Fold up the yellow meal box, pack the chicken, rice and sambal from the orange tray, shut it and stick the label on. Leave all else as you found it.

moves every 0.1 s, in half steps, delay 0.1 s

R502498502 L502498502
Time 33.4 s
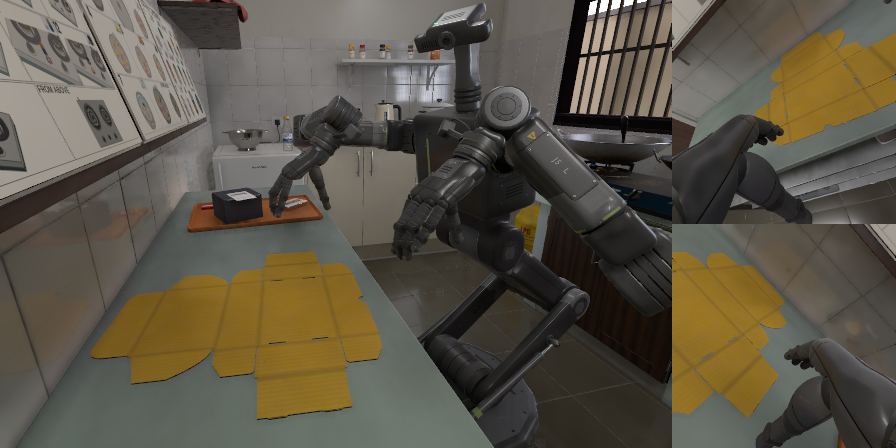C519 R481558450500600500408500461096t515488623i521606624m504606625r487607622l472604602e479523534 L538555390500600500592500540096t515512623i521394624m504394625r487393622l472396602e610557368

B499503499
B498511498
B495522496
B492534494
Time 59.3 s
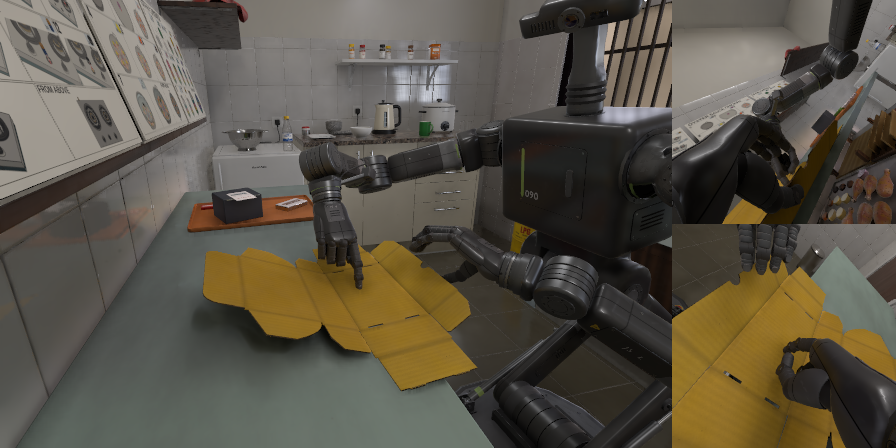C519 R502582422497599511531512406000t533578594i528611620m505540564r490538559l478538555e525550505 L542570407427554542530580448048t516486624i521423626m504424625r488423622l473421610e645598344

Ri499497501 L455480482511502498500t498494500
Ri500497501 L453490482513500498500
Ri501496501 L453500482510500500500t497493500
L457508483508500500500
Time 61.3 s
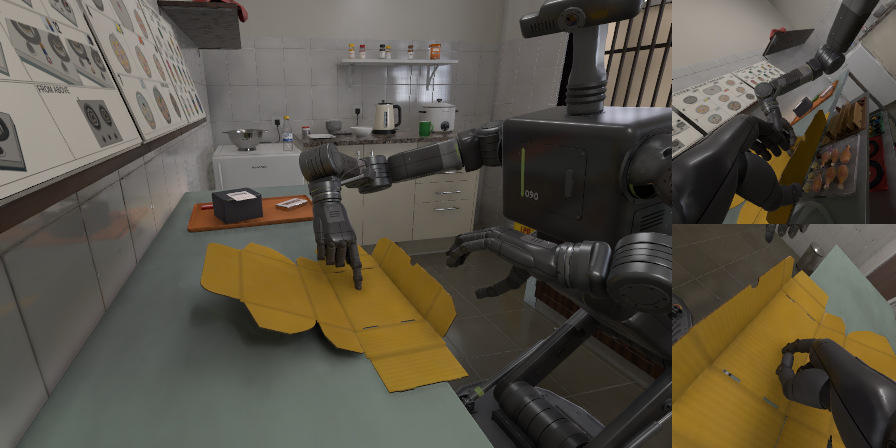C519 R502582422497599512530512405000t533578594i530609622m505540564r490538559l478538555e525550505 L556568384450577540547563439045t514483625i521423626m504424625r488423622l473421610e656576323

L542532437480496486500
Ri501496501 L537534440481498484500
L514536454481506484500
Ri500496501 L490534471482514486500
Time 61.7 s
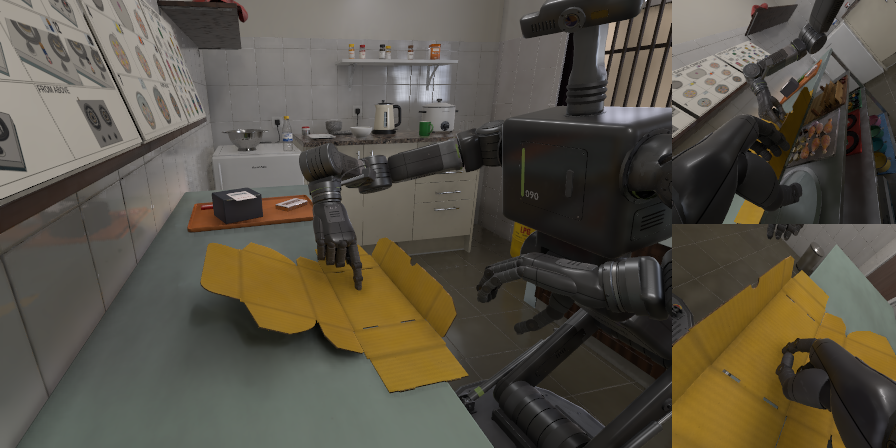C519 R502582422497599512530512405000t533578594i529610622m505540564r490538559l478538555e525550505 L565575370457586528554549432045t514483625i521423626m504424625r488423622l473421610e668569322

L484520487489512492500
hold
hold
hold
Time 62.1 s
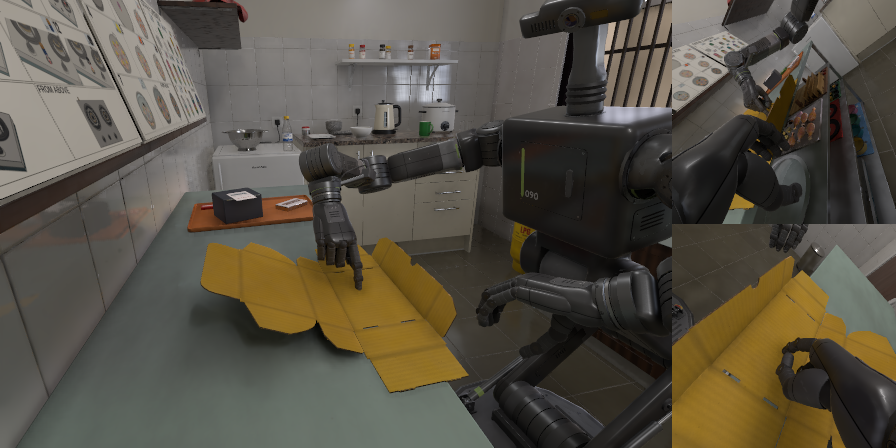C519 R502582422497599512530512406000t533578594i530609621m505540564r490538559l478538555e525550505 L563581366465591524552540425045t515483625i521423626m504424625r488423622l473421610e663564318

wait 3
Ri500497501
hold
hold
Lt505498500i500496500m500499500
Lt529485498i501478498m499487502r500495501l499499500
Ri499497501 Lt549462486i503459490m499463501r499483501l497491498
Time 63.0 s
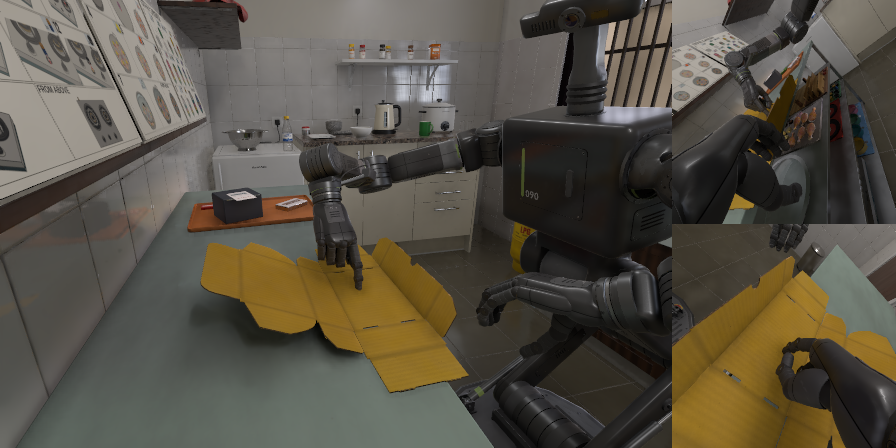C519 R502582422497599512530512406000t533578594i529610621m505540564r490538559l478538555e525550505 L564580366465590524552540425045t515483625i521423626m504423625r488423622l473421610e664564318

Lt549442469i505445477m500441490r496452491l492477493
Lt523433456i504458477m501440477r496447483l490467484
Ri500497502 Lt494444459i502477484m501460477r497458481l491469481
Li501491492l495480484
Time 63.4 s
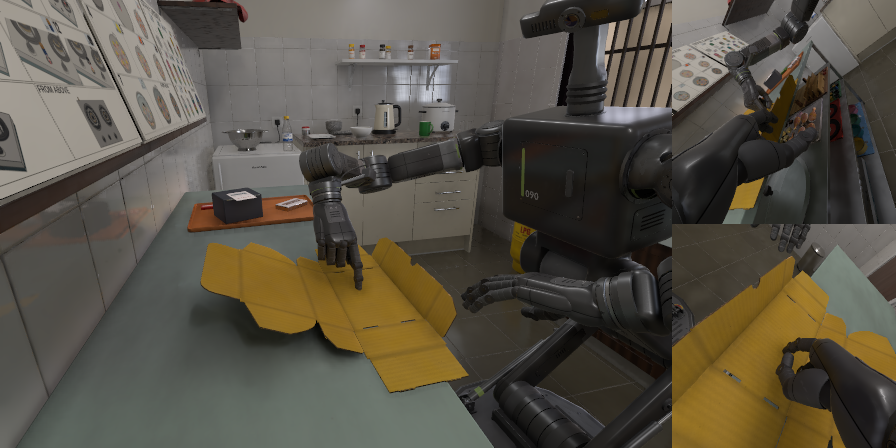C519 R502582422497599512531512406000t533578594i529610621m505540564r490538559l478538555e525550505 L564580366465590524552540425047t573429598i525368607m504366619r484380616l466399603e664564318

Lt488488492i501497498m500496496
Ri500498501 Lt497503506i502506506m500523516r500509506l499499499
Lt494512514i502516514m500581517r503554517l502523514
Lt486518517i502521516m501607479r506595491l511566510
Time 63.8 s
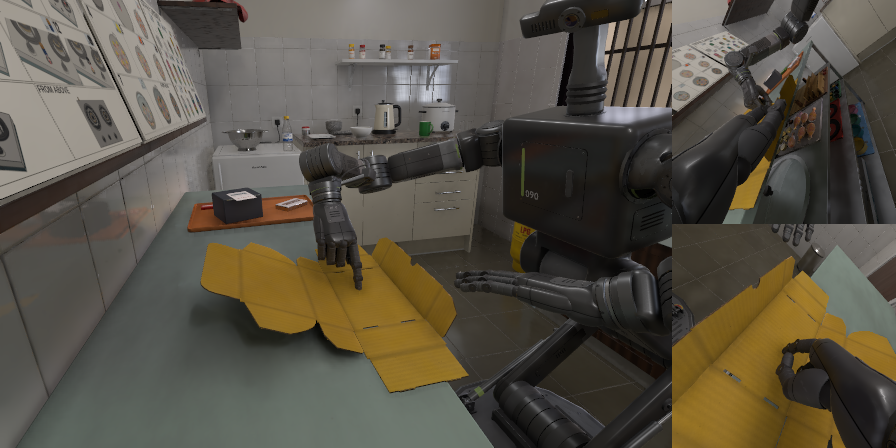C519 R502582422497599512531512406000t533578594i529610622m505540564r490538559l478538555e525550505 L564580366465590524552540425026t558398576i527361602m504353609r483363605l461380588e664564318

Lt477519514i501522514m501583442r506588452l516580477
Ri500499500 Lt481514509m501535443r504549443l514558456
Lt489507503i500510505l508521458
Lt496503499m500499493r500500489l504501482
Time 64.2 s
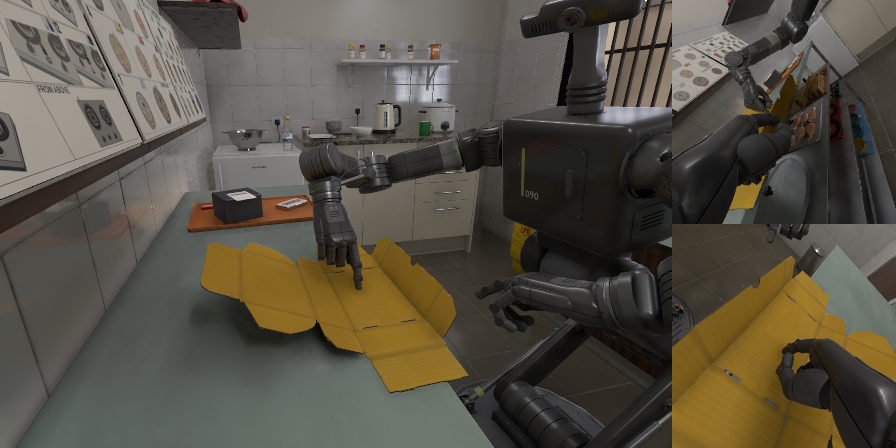C519 R502582422497599512531512406000t533578594i529610622m505540564r490538559l478538555e525550505 L564580366465590524552540425000t536418595i529386620m505460571r490464574l475462575e664564318

Ri500498500 Lt499502499r500499494l501500494
Ri500497500 L488496498496504499500t500501500r500499495l500499496
L468494487489510496500t500501500m500500499r500500498l500500498
Ri500497501 L450490477483514494500r500499498l500499499
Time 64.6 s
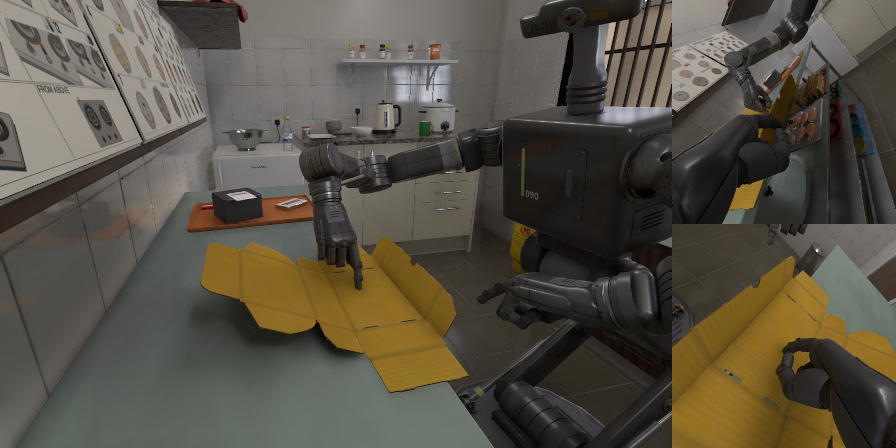C519 R502582422497599512531512406000t533578594i529610621m505540564r490538559l478538555e525550505 L563580366465591524552540424000t533421594i529390622m505459564r490463560l478463556e662564317

L444490476481514492500
Ri500498501 L445488480483514494500r500499499l500499499
Ri499496502 L444484482482516498500
L443478488483516505500
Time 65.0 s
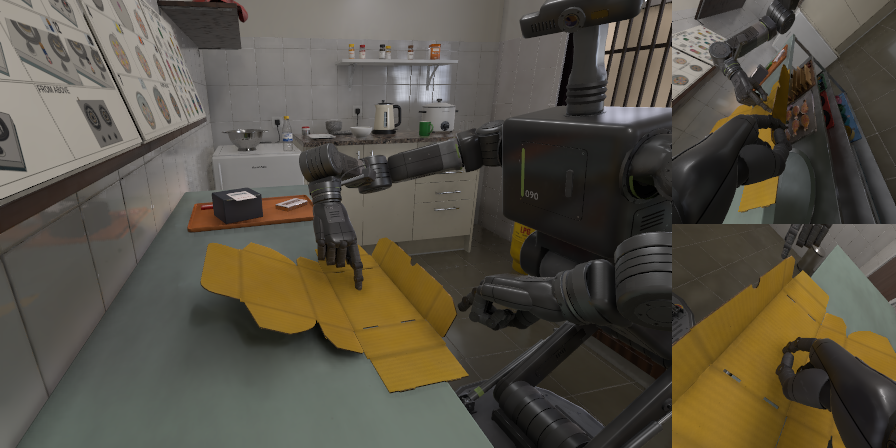C519 R502582422497599512531512406000t533578594i529610621m505540564r490538559l478538555e525550505 L552579360472595516545527415000t533422594i529390622m505459564r490462559l478462555e645562313

L442474496484514509500i500499499
Ri499497501 L441474508486514509500
L444476523485514511500i500499499
L454482535485514511500
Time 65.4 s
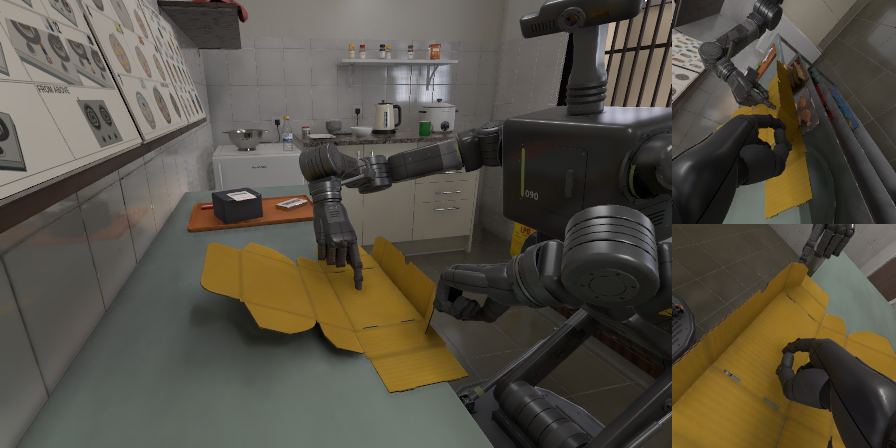C519 R502582422497599512531512406000t533578594i529609621m505540564r490538559l478538555e525550505 L540575359469595508534519408000t533422594i529391622m505459564r490462559l478462554e627565314

L462486545485514511500i499499500
L475492550487512512500
L489498555489512512500i499498500
L502502551491512513500
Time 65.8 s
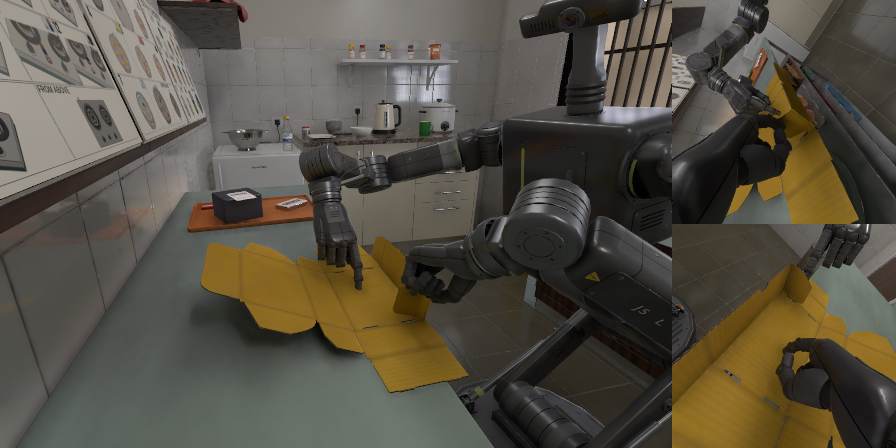C519 R502582422497599512531512406000t533578594i529610621m505540564r490538559l478538555e525550505 L531572367463593502523511403000t533422594i529391622m505459564r490462559l478462554e615566318

Ri500497502 L511504547491512513500
L519508539492510511500i501499499
L522510531492508509500i501498499
Ri500498501 L518508520495506505500i501499499
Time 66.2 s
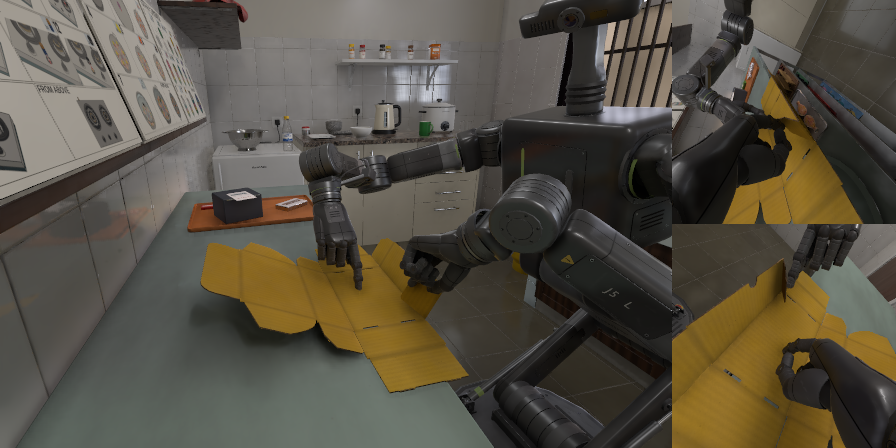C519 R502582422497599512531512406000t533578594i529610622m505540564r490538559l478538555e525550506 L532573376455589499515507401000t533422594i528390621m505459564r490462559l478462554e613568319

Ri500496501
hold
Li500501500
Ri500497501
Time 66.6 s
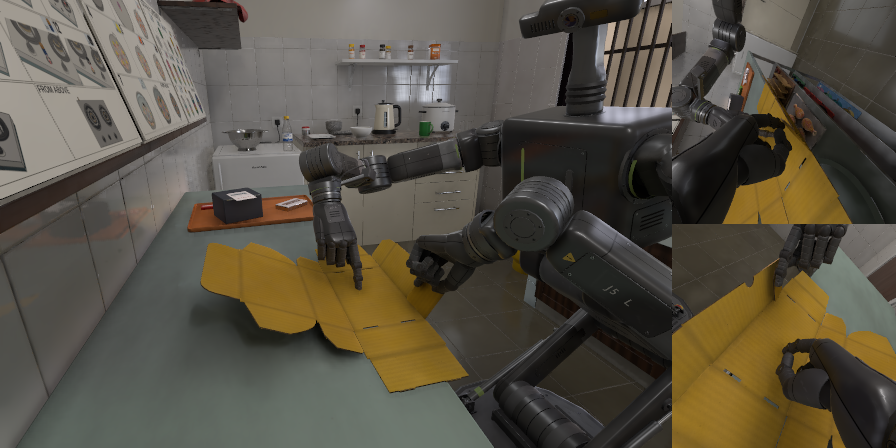C519 R502582422497599512531512406000t533578594i529610622m505540564r490538559l478538555e525550506 L534574379453588499512505401000t533422594i529389621m505459564r490462559l478462554e614568319

Li500501501
hold
L500496500
L494482489
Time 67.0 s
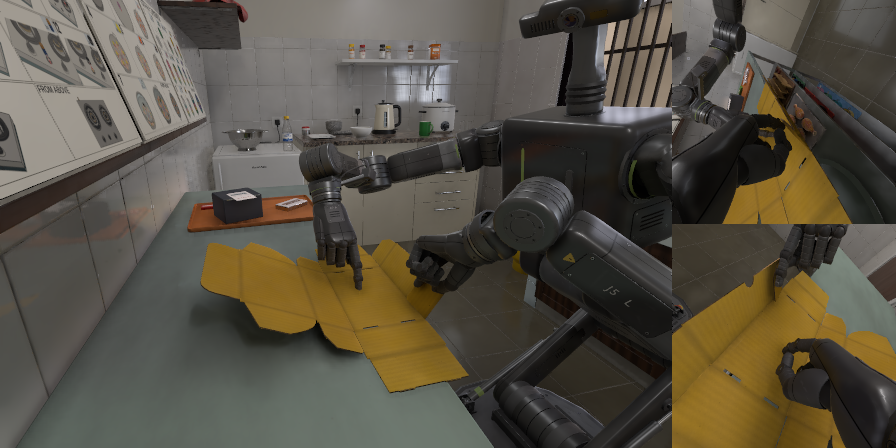C519 R502582422497599512531512406000t533578594i529610622m505540564r490538559l478538555e525550505 L534574378453588499512505401000t533422594i529390621m505459564r490462559l478462554e614568319

Ri499497500 L486466477502498500500
L482464468508496491500
L481474463516492483500
Ri499496501 L481482463521490478500
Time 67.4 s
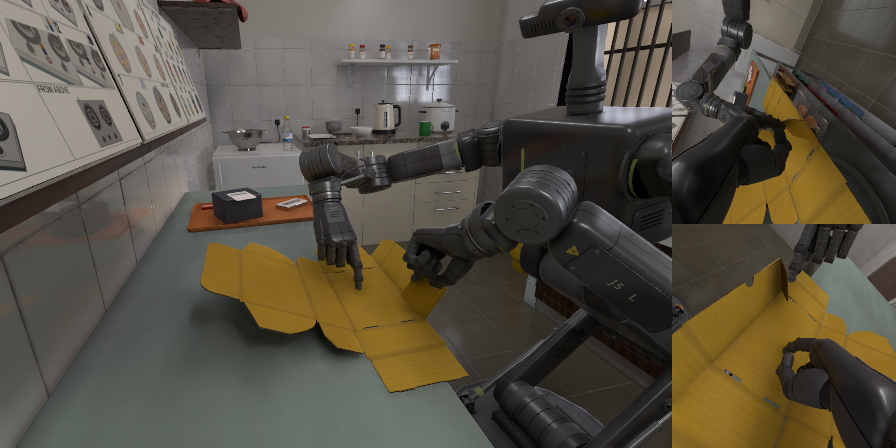C519 R502582422497599512531512406000t533578594i529610621m505540564r490538559l478538555e525550505 L532570374455589500513507401000t533422594i529390622m505459564r490462559l478462554e612566319

Ri500498501 L479488461526488475500
L472498445527488477500
L466508428527490479500
Ri500497502 L461520412528490481500
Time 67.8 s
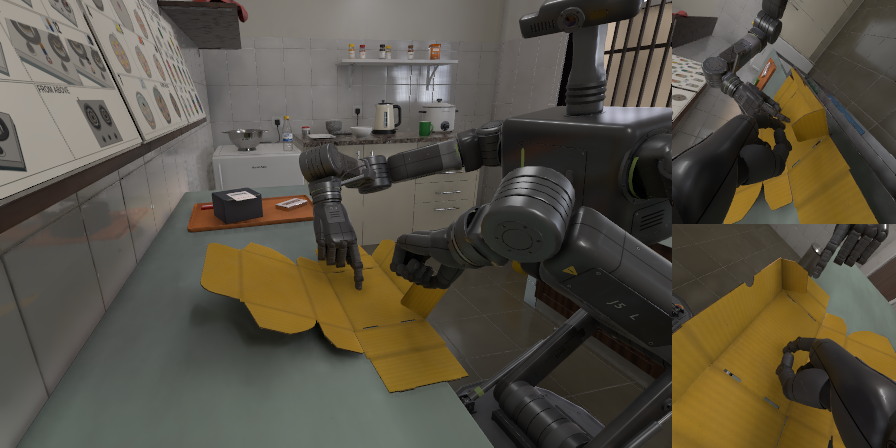C519 R502582422497599512531512406000t533578594i529610620m505540564r490538559l478538555e525550505 L528568366470594513523521405000t533422594i529390622m505459564r490462559l478462554e609564319

Ri499495502 L455526409528490485500
L451540419525490487500
L445552431523492488500
L441562451520496490500
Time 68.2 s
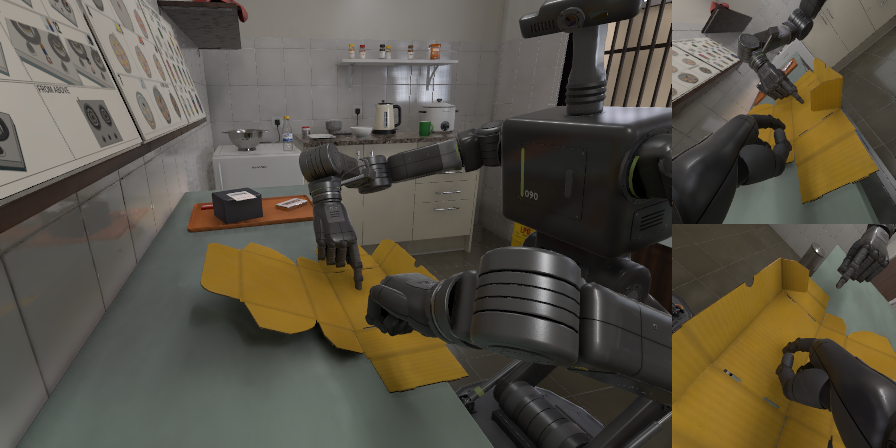C519 R502582422497599512531512406000t533578594i529610621m505540564r490538559l478538555e525550506 L519574348480593531533536413000t533422594i529390622m505459564r490462559l478462554e604564321

Ri500496502 L441566468516498491500
L446560483512498492500
Ri500497502 L454550495509496496500
L469530514505498497500
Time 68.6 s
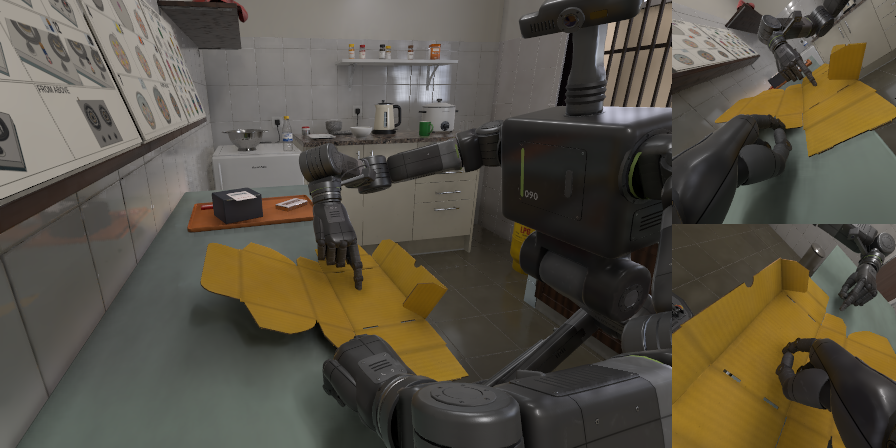C519 R502582422497599512531512406000t533578594i529610622m505540564r490538559l478538555e525550506 L507587340486589544537546419000t533422594i529390622m505459564r490462559l478462554e589560329

L484512527
Ri499498501 L498488528
L508476522
L514464521
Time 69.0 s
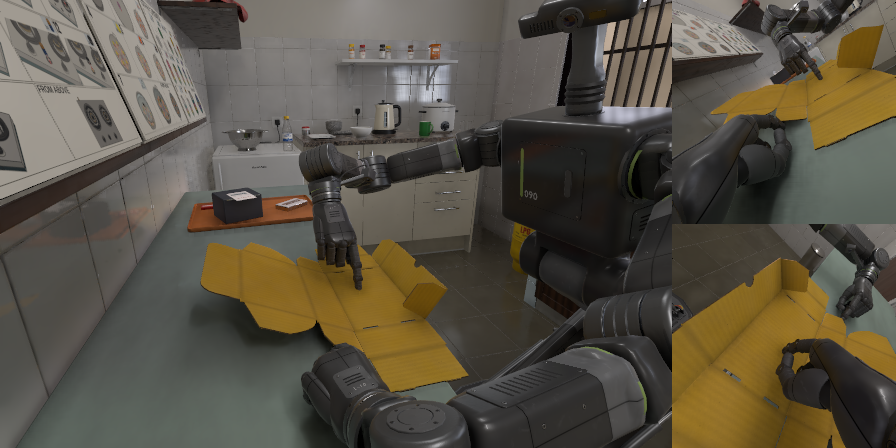C519 R502582422497599512531512406000t533578594i529610622m505540564r490538559l478538555e525550506 L503590345487588546539547421000t533422594i529390622m505459564r490462559l478462554e584559333

L515464528498500502500
L515460536493498503500i501499499
Ri500498500 L516458540489496504500e535514481
L514462550485496503500
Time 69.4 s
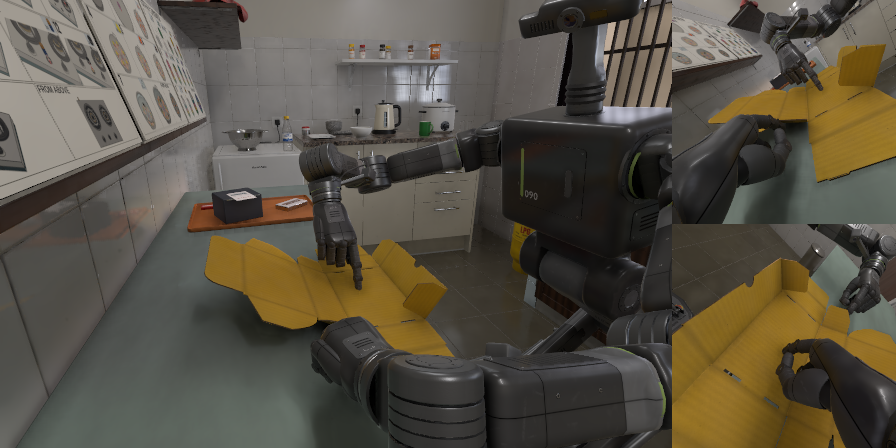C519 R502582422497599512531512406000t533578594i529610622m505540564r490538559l478538555e525550506 L505583350486589544539545420000t533422594i528390622m505459564r490462559l478462554e590563330

L509466557482496500500
Ri499497501 L502478562479492494500
L498490559480486490500
L491504553482484490500
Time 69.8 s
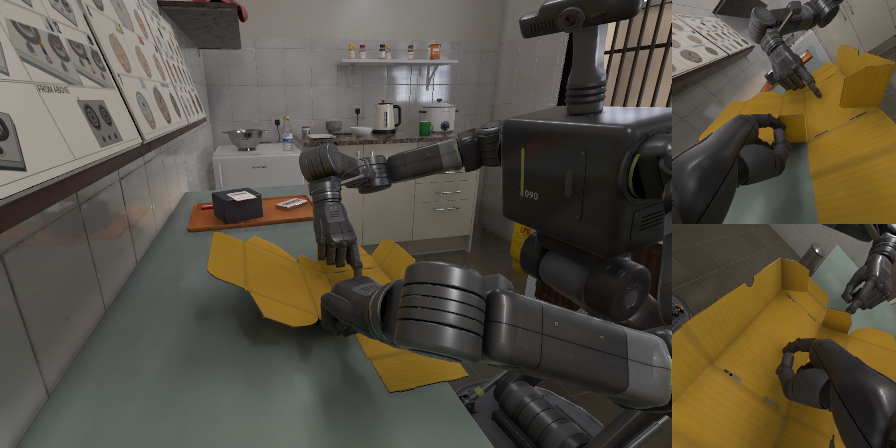C519 R502582422497599512531512406000t533578594i529610621m505540564r490538559l478538555e525550506 L507577360485594531542534416000t533422594i529390621m505459564r490462559l478462554e594564328

L485514544482486490500
Ri500496501 L483520531486492491500
L484516517489496494500
L493496503
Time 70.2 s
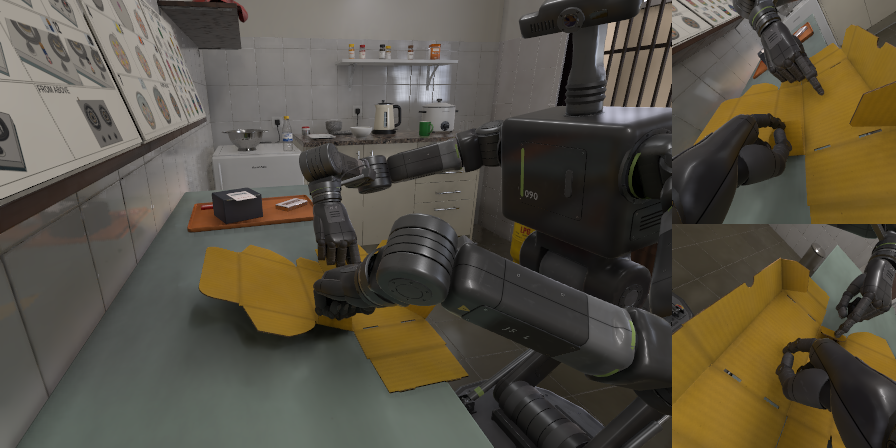C519 R502582422497599512531512406000t533578594i529610621m505540564r490538559l478538555e525550506 L504579368489598517552520417000t533422594i529390621m505459564r490462559l478462554e591564330

L506472493i499500500
L517456489498502502500
L524450495496504501500
L532444503492508498500
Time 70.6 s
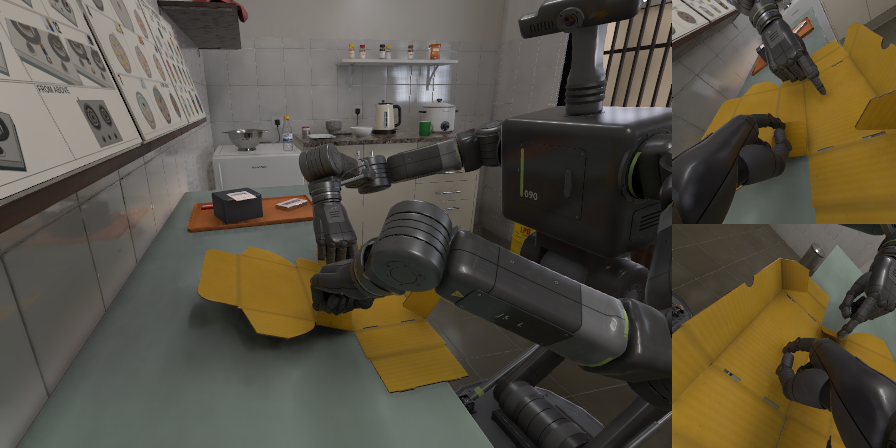C519 R502582422497599512531512406000t533578594i529610621m505540564r490538559l478538555e525550506 L505576368490598514553517417000t533422594i529390621m505459564r490462559l478462554e590561329

Ri499496502 L539442510490512498500
L536444512492512498500
L531456510494510499500
L519472506496506499500
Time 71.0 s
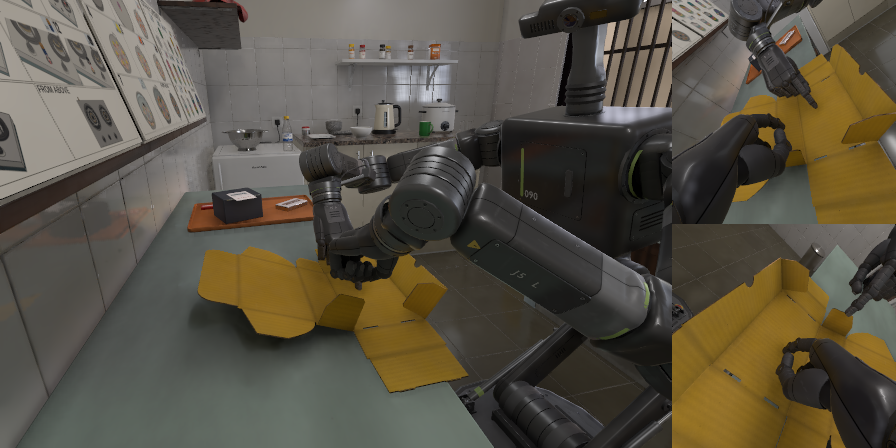C519 R502582422497599512531512406000t533578594i529610621m505540564r490538559l478538555e525550506 L512565368492599509547512412000t533422594i528390621m505459564r490462559l478462554e590556327

hold
hold
hold
hold
